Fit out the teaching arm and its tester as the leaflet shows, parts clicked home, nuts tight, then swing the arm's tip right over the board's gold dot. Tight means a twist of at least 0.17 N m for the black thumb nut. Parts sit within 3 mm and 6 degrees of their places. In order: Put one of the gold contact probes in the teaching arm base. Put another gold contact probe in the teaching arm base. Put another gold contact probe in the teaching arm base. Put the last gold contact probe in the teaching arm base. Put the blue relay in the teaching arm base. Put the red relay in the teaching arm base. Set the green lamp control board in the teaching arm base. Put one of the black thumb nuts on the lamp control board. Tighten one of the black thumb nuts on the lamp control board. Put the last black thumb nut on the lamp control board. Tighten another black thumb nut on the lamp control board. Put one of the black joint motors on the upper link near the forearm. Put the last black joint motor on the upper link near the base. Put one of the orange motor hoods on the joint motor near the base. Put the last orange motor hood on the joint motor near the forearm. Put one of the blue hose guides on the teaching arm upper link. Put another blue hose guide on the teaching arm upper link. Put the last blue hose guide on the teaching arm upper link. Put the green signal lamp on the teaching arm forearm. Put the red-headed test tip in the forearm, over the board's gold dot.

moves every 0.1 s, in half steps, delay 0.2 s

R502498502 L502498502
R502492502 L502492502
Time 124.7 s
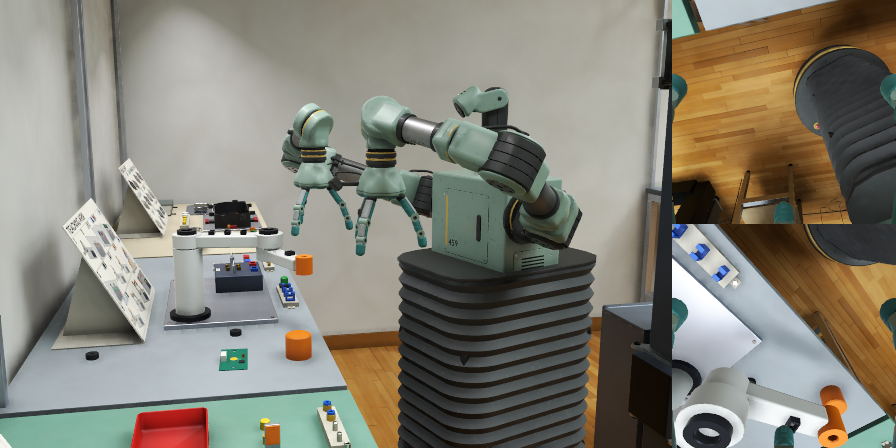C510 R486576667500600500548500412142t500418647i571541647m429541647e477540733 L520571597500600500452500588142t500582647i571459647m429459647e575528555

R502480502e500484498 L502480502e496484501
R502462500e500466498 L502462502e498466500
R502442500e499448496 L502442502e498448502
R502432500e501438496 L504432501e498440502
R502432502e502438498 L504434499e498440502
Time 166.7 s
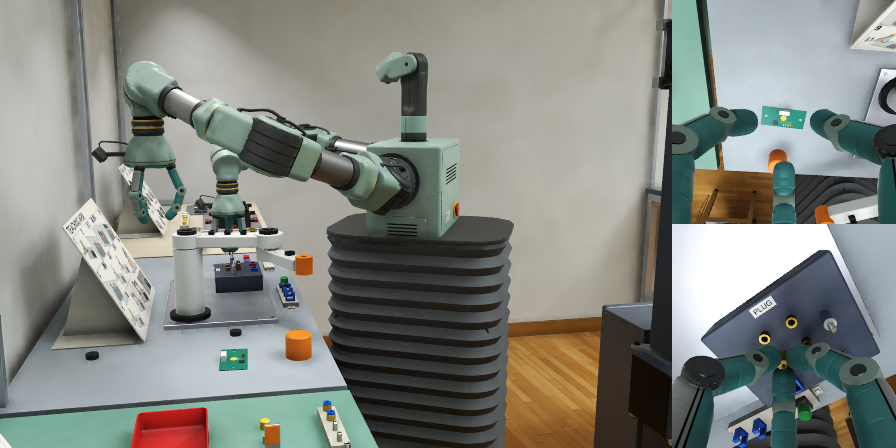C510 R425603727500600501579499562006t500489646i510505646m491505646e478535773 L411555587500600500430500571045t500530647i526485646m474485646e471521559

hold
R504500501498500502500
hold
hold
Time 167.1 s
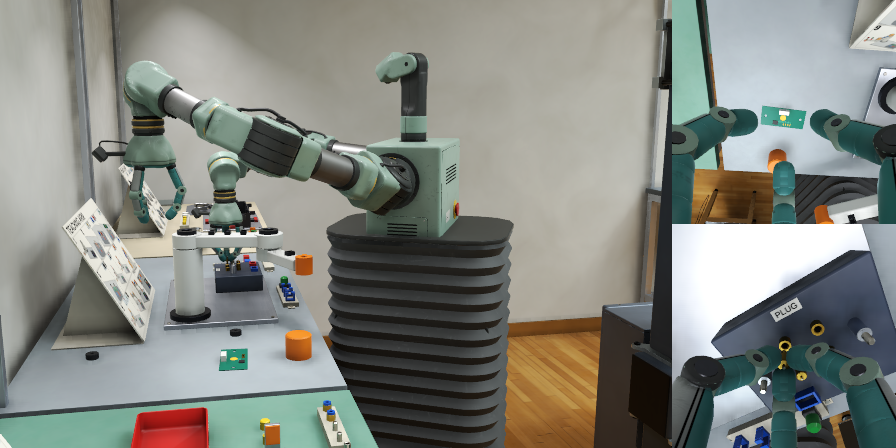C510 R424607724500600501576499565006t500489646i510505646m491505646e476537770 L411555587500600500430500571045t500530647i526485646m474485646e471521559

hold
R502498502500500500500
hold
R502500502t500507496i491494494m509495495e497512496
R503502504498500500500t500509495i488492492m512494493
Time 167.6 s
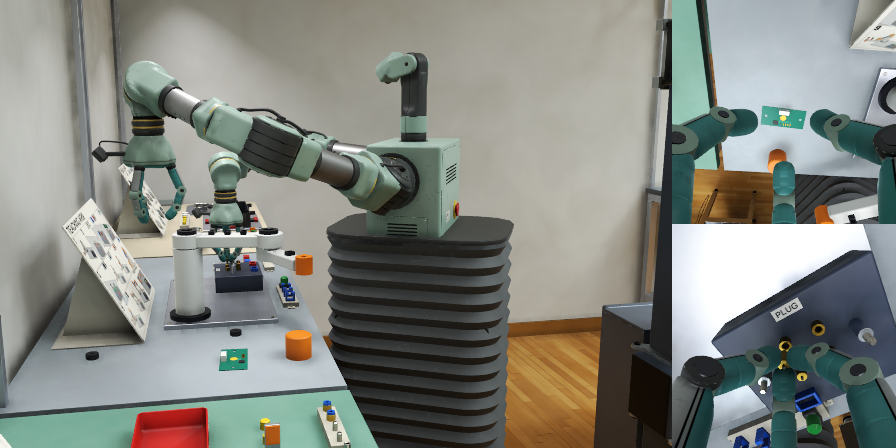C510 R424608724500600500576500565006t500489646i510505646m491505646e477538771 L411555587500600500430500571045t500530647i526485646m474485646e471521559

R503506504
R503510506i488493493
R505510503498500502500m512493493
R504510501
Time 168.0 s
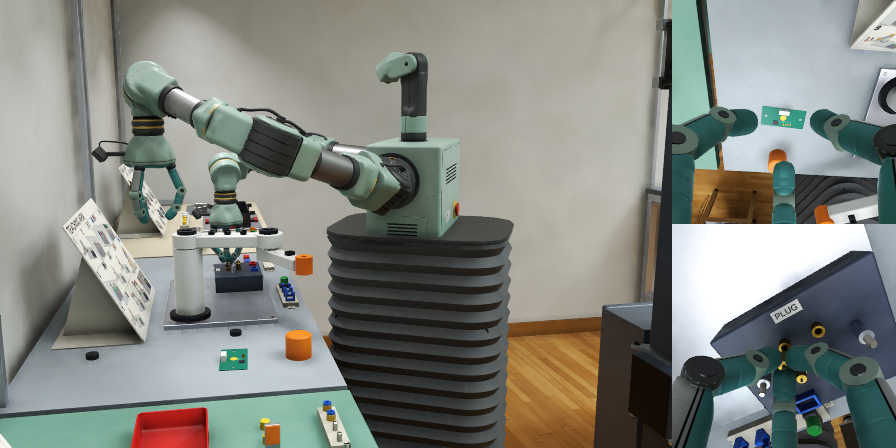C510 R424608724500600499576501565005t500489645i509505646m491506646e477539771 L411555587500600500430500571045t500530647i526485646m474485646e471521559

R504510501
R502512500
R502516502
R502520502
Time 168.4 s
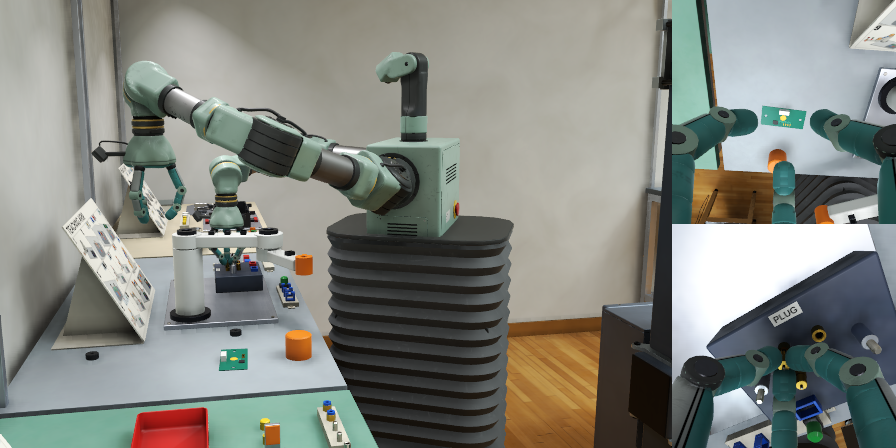C510 R424610724499600499576502565005t500489645i509505646m491505646e477541772 L411555587500600500430500571045t500530647i526485646m474485646e471521559

R502520502
hold
hold
hold
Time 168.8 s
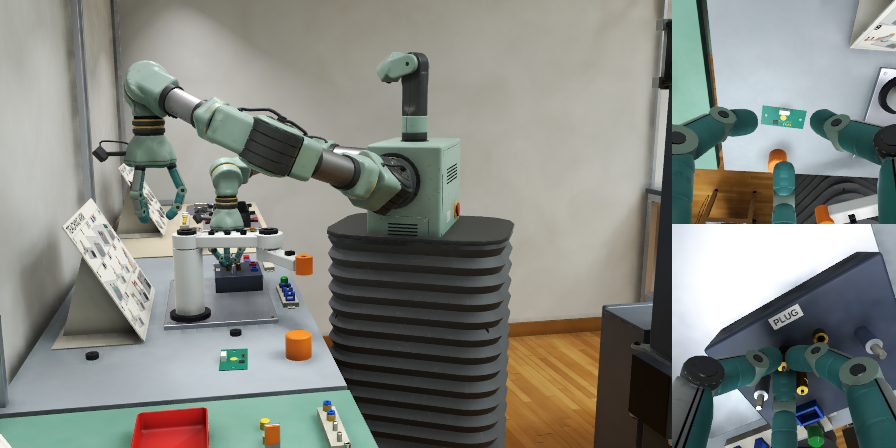C510 R424612724498600499576502565004t500490645i509505645m491505645e477542772 L411555587500600500430500571045t500530647i526485646m474485646e471521559

hold
hold
R502500502
R502494502
R502492502
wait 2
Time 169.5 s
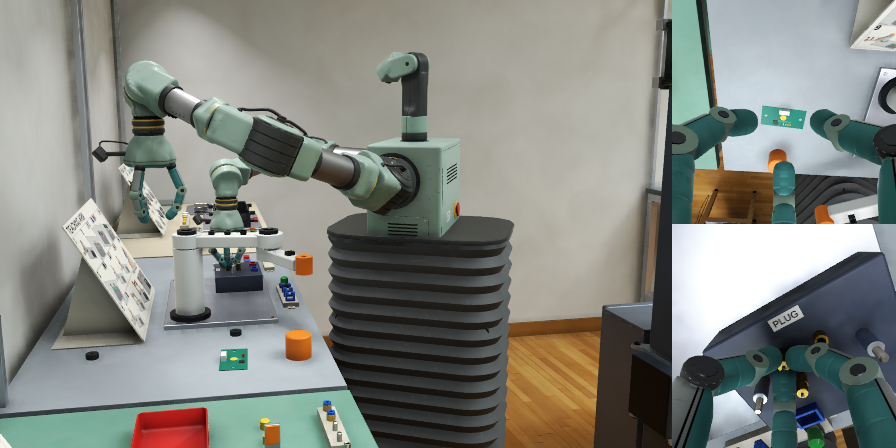C510 R424612724499600499576502565005t500490645i509505645m491505645e477542772 L411555587500600500430500571045t500530647i526485646m474485646e471521559

hold
R502496502
R502498502t500507497i491495495m509494495
Rt500502499i497498498m503498498
Rt500499500i501500500m499500500
Rt500498500i502501500m498501500
Rt500497500i503502500m498502500
Rm498501500
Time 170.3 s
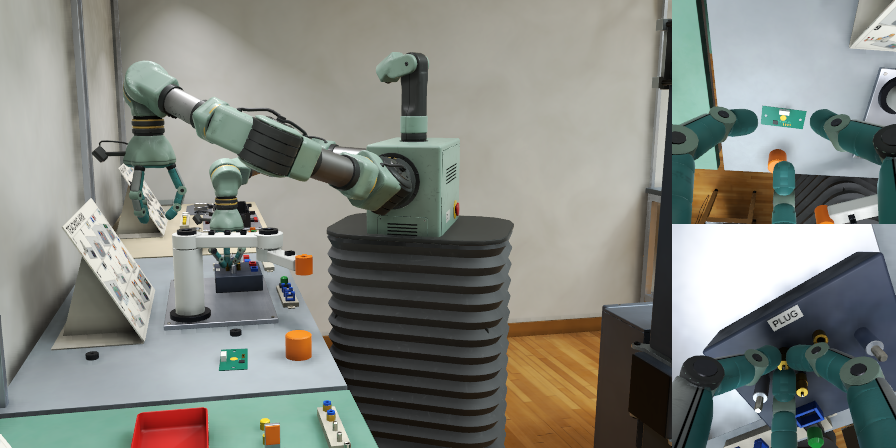C510 R424612724499600499576502565007t500488646i510505646m490506646e477542772 L411555587500600500430500571045t500530647i526485646m474485646e471521559

hold
Ri501501500m499501500
Rt500499500i502501500m498501500
Rt500498500
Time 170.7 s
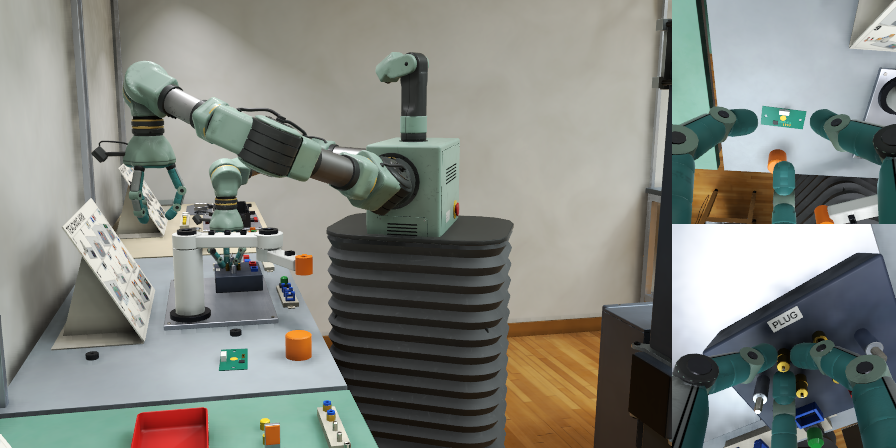C510 R424612724499600499576502565013t500485646i513507646m487508646e477542772 L411555587500600500430500571045t500530647i526485646m474485646e471521559

R504496499t500498501
R504484499i501501501
R504472499
R502462502
R502460502
R502468502
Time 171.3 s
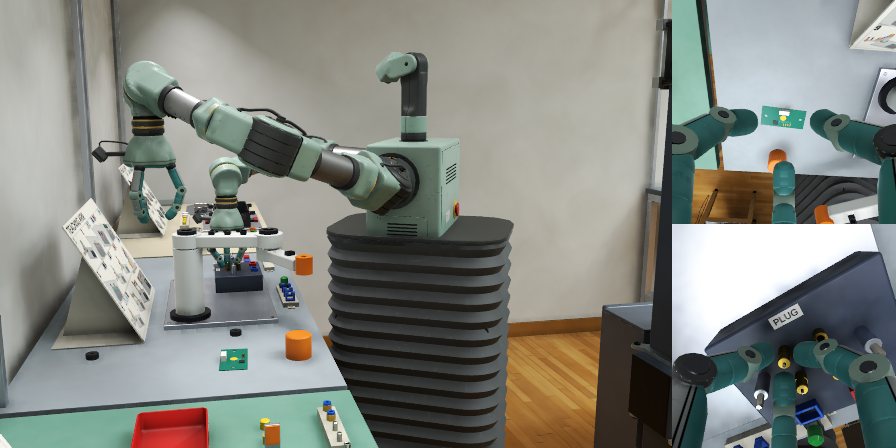C510 R424611724499600499576502565017t500483647i515509647m486508646e477541772 L411555587500600500430500571045t500530647i526485646m474485646e471521559

hold
R502490502
hold
hold
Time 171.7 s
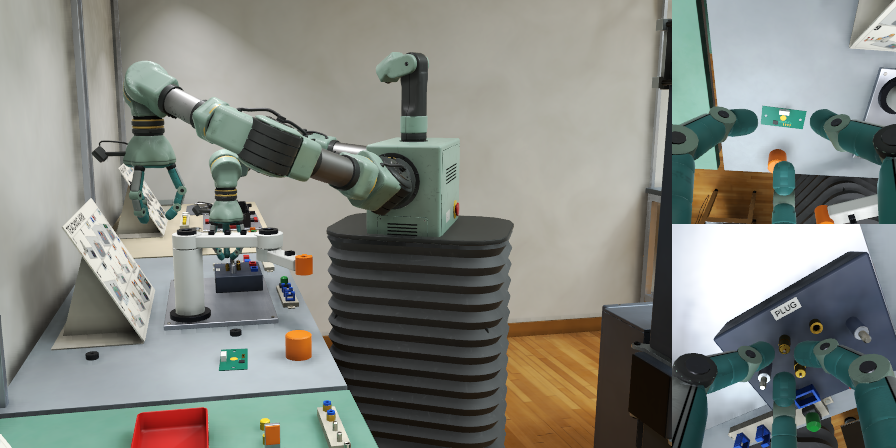C510 R424606724499600499576502565017t500483647i515509647m486508646e477538772 L411555587500600500430500571045t500530647i526485646m474485646e471521559

R504496499502500498500t500505500i496498500m503498501
Ri495497500
R504496499502500498500t500506500i495497500m504498500
Rt500506500i495497500m505497500
Rt500505500i495497500m505497500
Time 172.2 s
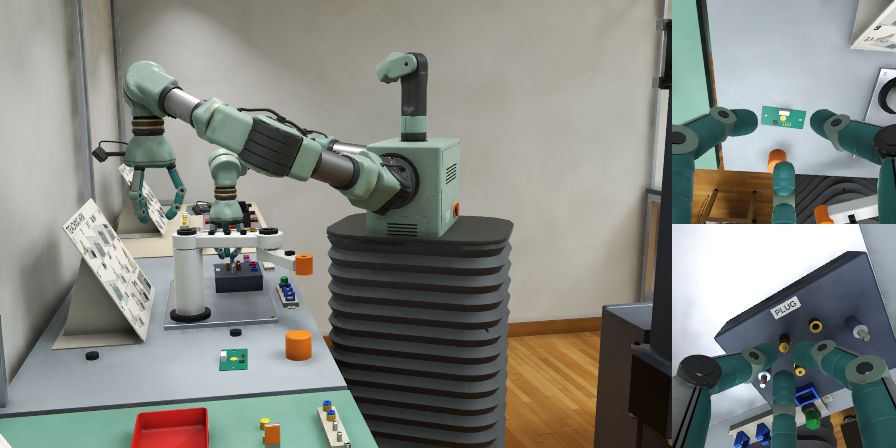C510 R424605724500600499576501565012t500487647i512507647m488507647e477537772 L411555587500600500430500571045t500530647i526485646m474485646e471521559

Rt500506500i495497500m505497500
Rt500503499i497498499
Rt500505498i494496497m506496497
Rt500506497i493496496m507496496
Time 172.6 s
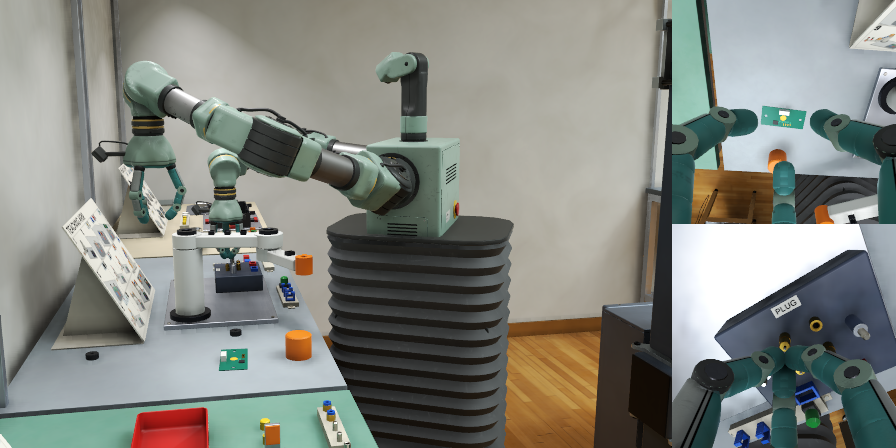C510 R424605724500600500576500565001t500493647i508505648m492505648e477537771 L411555587500600500430500571045t500530647i526485646m474485646e471521559

R502504500
R504512499
R504518501
R504518501
R502516502
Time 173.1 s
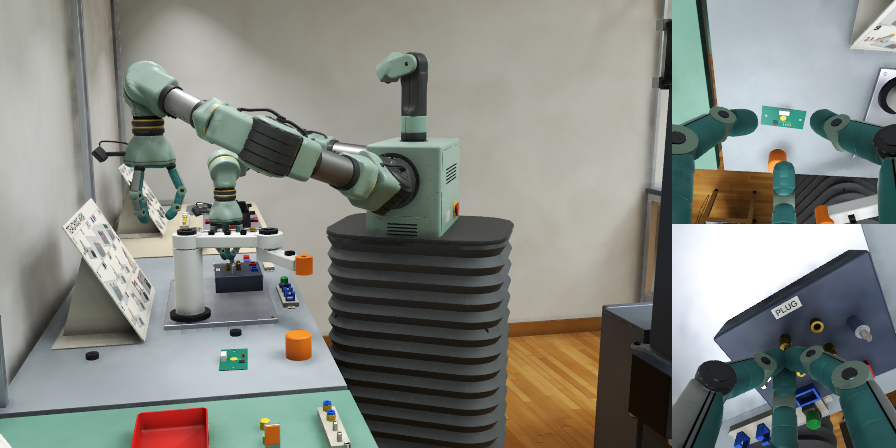C510 R424607724500600500576500565000t500494647i507504647m493504647e477538771 L411555587500600500430500571045t500530647i526485646m474485646e471521559

R502514502
R502514502
R502512502t500504498i494496497m505497497
Rt500506497i492495495m508495495
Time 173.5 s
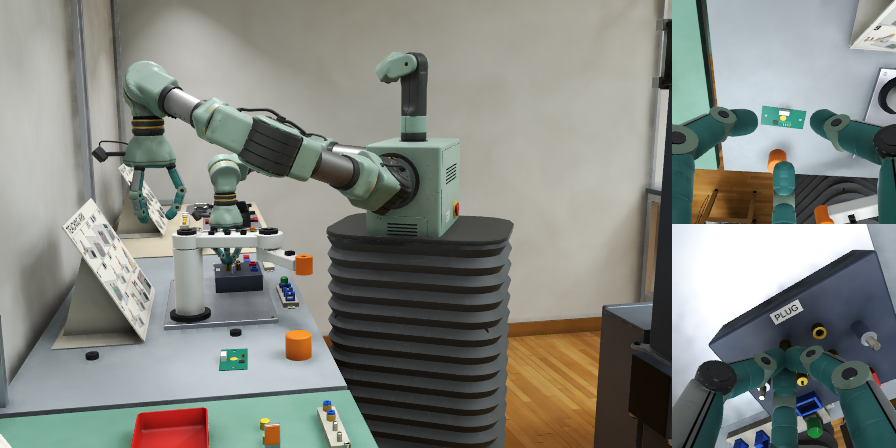C510 R424609724500600500576500565000t500494647i506504647m493504647e476540771 L411555587500600500430500571045t500530647i526485646m474485646e471521559

hold
Rm507496496
Ri491495495m508495495
Rt500506497i490494494m509494494
Rt500507496i489493493m510493493
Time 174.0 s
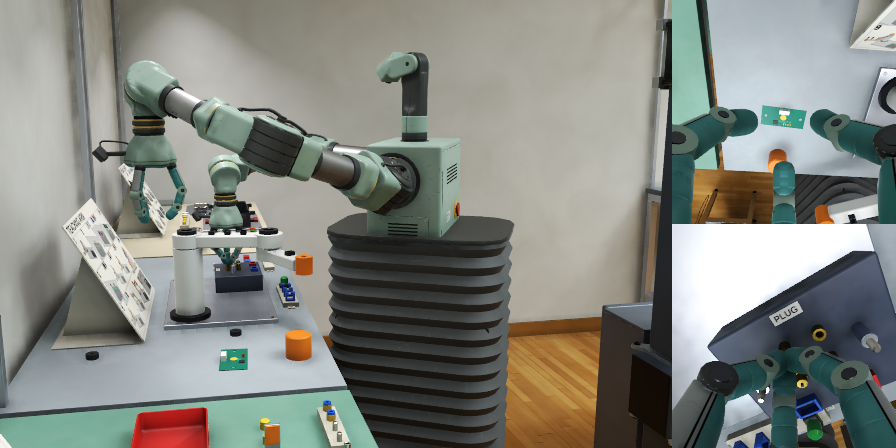C510 R424610724500600500576500565000t500497646i506504647m495504647e476540771 L411555587500600500430500571045t500530647i526485646m474485646e471521559

R504506501i488493493m512493493
R504498501t500508496i487492492m513492492
R504486501t500509495i486491491m514492491
R504476501
R504466499t500507496i487492492m512492492
R504470499t500505497i490493493m509493493
Rt500507496i488492492m511492492
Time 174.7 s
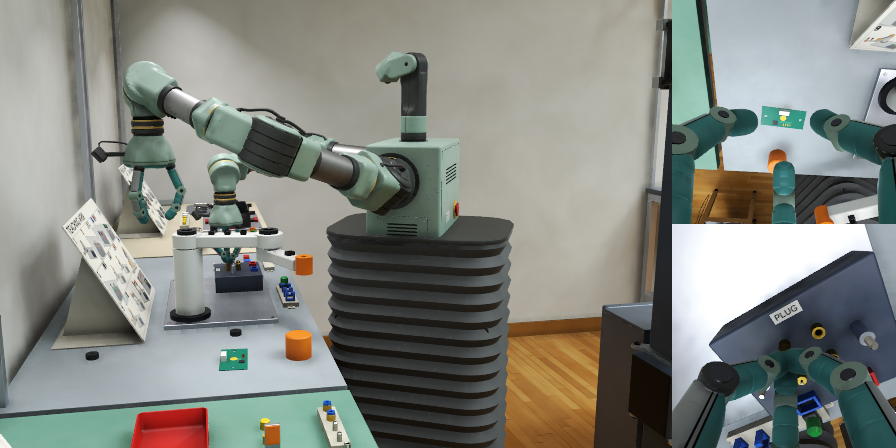C510 R424608724500600500576500565000t500497645i505504647m495505647e476539771 L411555587500600500430500571045t500530647i526485646m474485646e471521559

Ri487492491m513491491
R502496502t500510495i485491490m514491491
Ri484490489m515490490
hold
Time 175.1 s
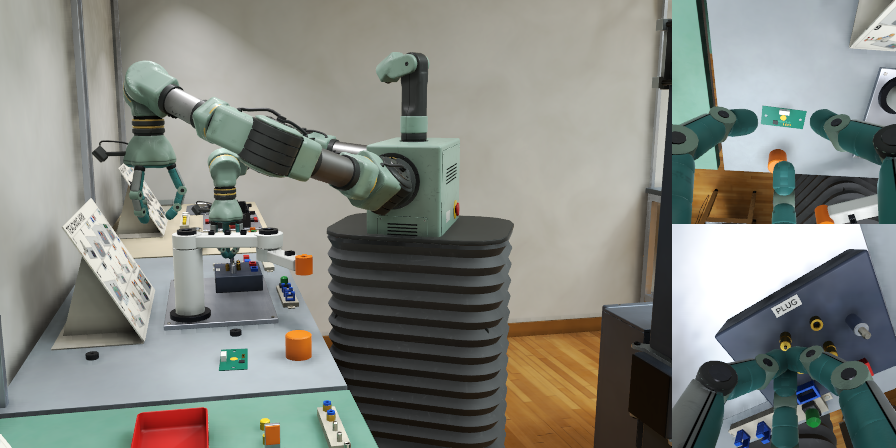C510 R424605724500600500576500565000t500496646i506505648m494505647e477537771 L411555587500600500430500571045t500530647i526485646m474485646e471521559

Rt500504498i492494495m508494495
Rt500502499i495497497m505496497
hold
R505498503t500502498
Rm505497496
hold
Rm505497497
hold
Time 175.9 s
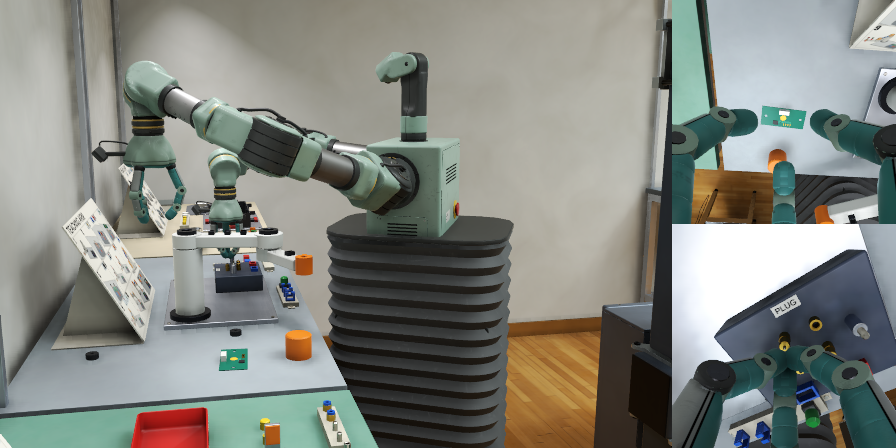C510 R424605724500600500576500565000t500495646i507505648m493505647e477537771 L411555587500600500430500571045t500530647i526485646m474485646e471521559

hold
R503484506500502500500t500501499i496498497m504498498
R505470517500506500500t500495500i501501498m499501499
R511460551500516500500t500489500i506504499m494504499
R519462586500528500500t500488501i508505500m492504500
R527474623500540500500t500492501
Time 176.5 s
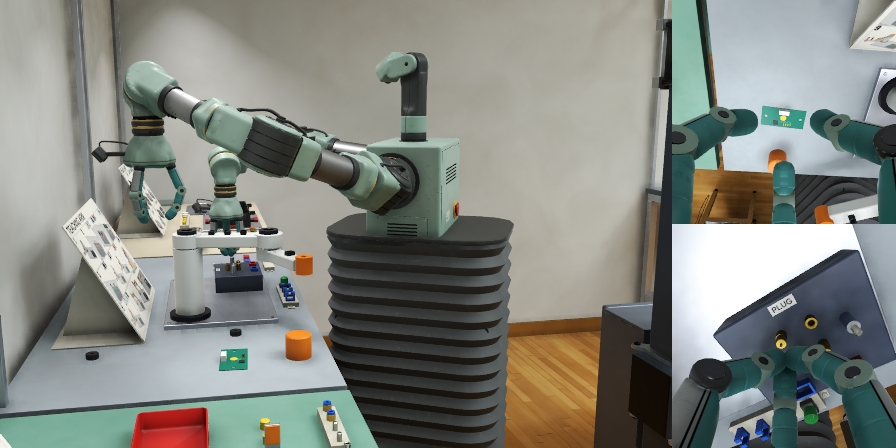C510 R425603725500600500577500564002t500492645i508505647m492505647e477536772 L411555587500600500430500571045t500530647i526485646m474485646e471521559

R531490647500550500500t500497501
R533506661500554500500i501500500m499500500
R534518665500556500500t500501500
R534528665500556500500
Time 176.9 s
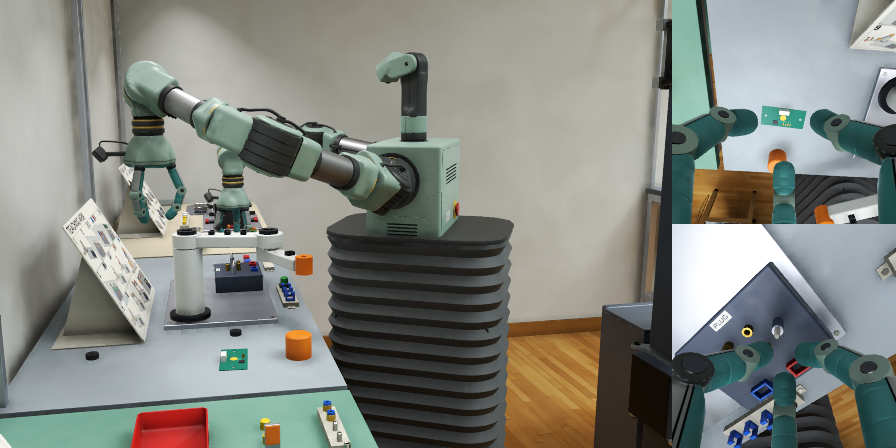C510 R428600744500600500589500546020t500482647i515510647m485509647e484533783 L411555587500600500430500571045t500530647i526485646m474485646e471521559

R534532665500556500500i499499500m501499500
R534538665500556500500t500501500
R534542665500554500500
R534544663502554500500
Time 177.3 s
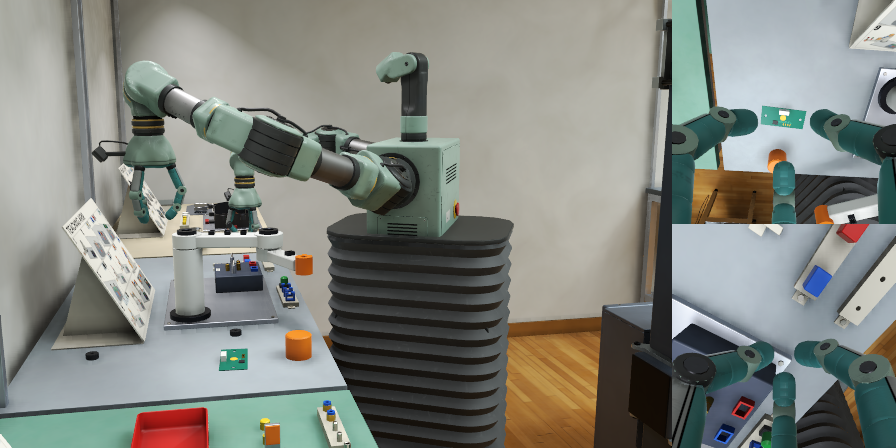C510 R433604769500600499599500517018t500483647i515509647m485509647e496536797 L411555587500600500430500571045t500530647i526485646m474485646e471521559

R535546660502554500500
R534548650502552500500
R530548639500546500500
R524542607500536500500
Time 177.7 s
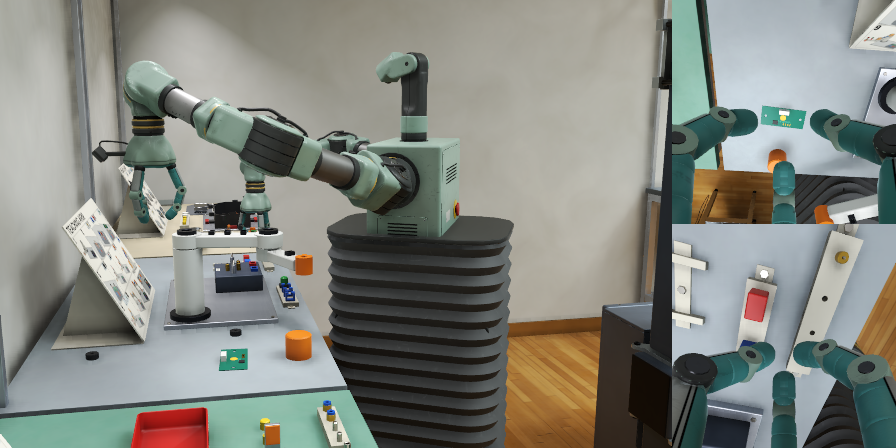C510 R438611795500600500599500488017t500484647i514508647m486508647e506541806 L411555587500600500430500571045t500530647i526485646m474485646e471521559

R517532576500526500500
R511520543
hold
hold
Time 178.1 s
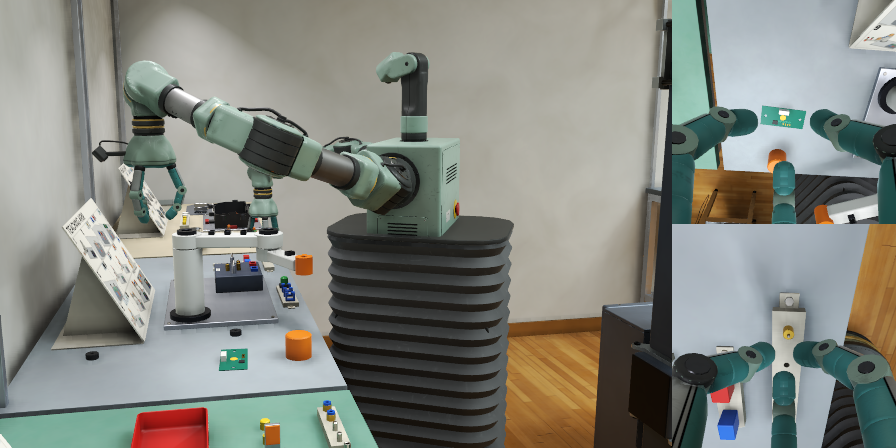C510 R441618811500600499595499469017t500484647i514508647m486508647e511546810 L411555587500600500430500571045t500530647i526485646m474485646e471521559

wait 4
R502498498
hold
hold
R502510498
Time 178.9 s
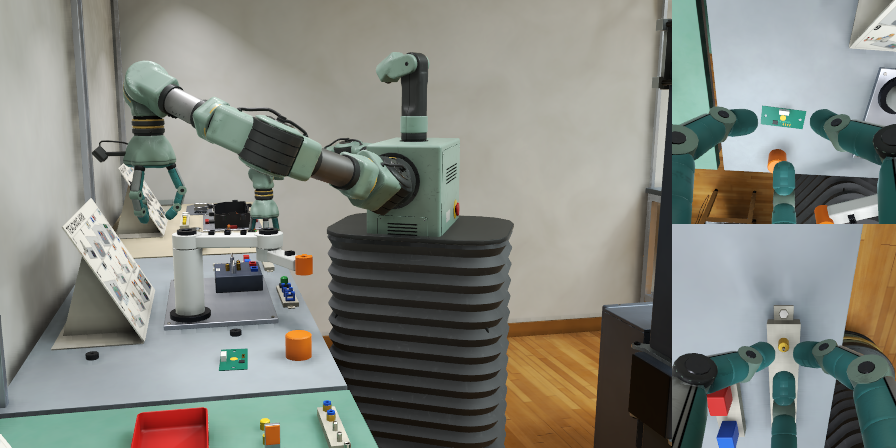C510 R441619813500600499594499467017t500484647i514508647m486508647e511547810 L411555587500600500430500571045t500530647i526485646m474485646e471521559

R502524498
R502534500
R502534500
R502526500
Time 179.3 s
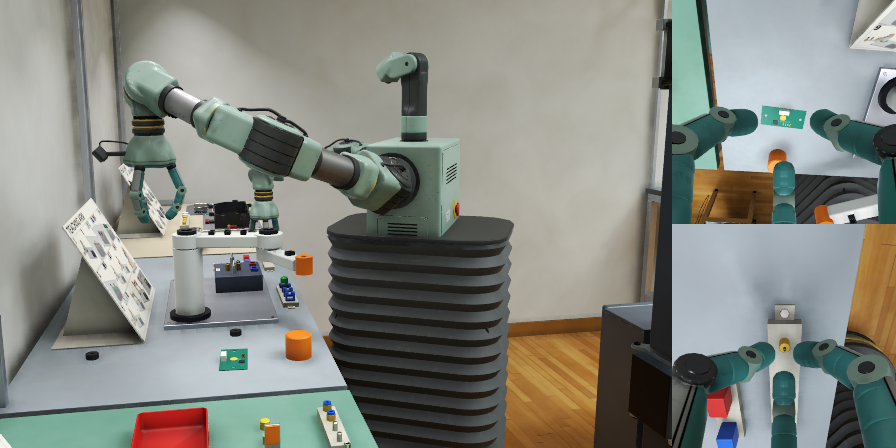C510 R441620813501600499594499467017t500484647i514508647m486508647e511548810 L411555587500600500430500571045t500530647i526485646m474485646e471521559

hold
hold
Rt500504500i496497500m504498500
Rt500505500i495497500m505497500
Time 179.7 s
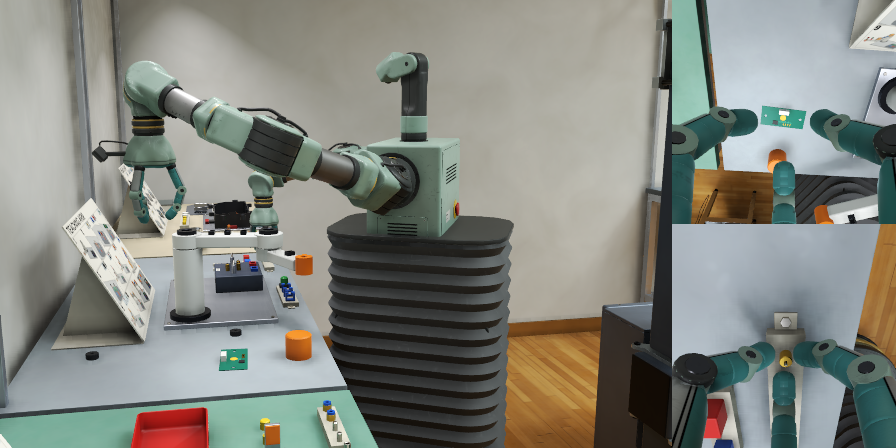C510 R441625812501600499594499467017t500484647i514508647m486508647e510550809 L411555587500600500430500571045t500530647i526485646m474485646e471521559

Rt500505500i495497500m505497500
Rt500505500i495497500m505497500
Rt500501499i498499499m501499499
Rt500503498i494497497m505497497
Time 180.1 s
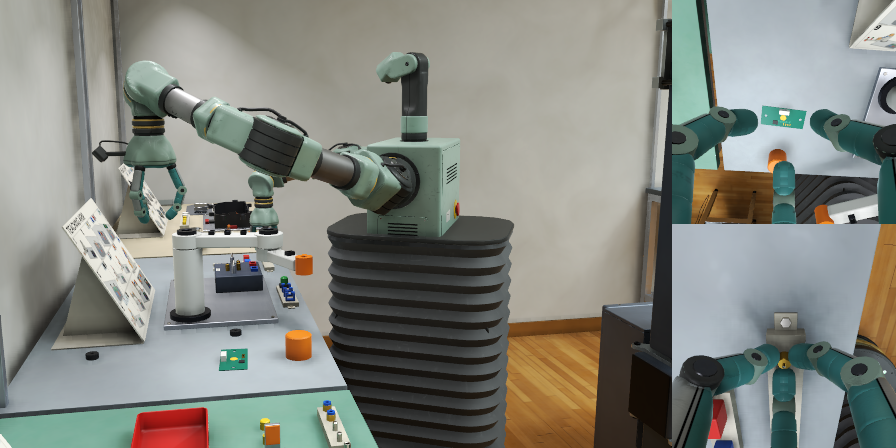C510 R441625812500600500594499467008t500488647i511506647m490506647e510551809 L411555587500600500430500571045t500530647i526485646m474485646e471521559

Rt500506497i492495495m508495495
Rt500506497
Rm507496496
hold
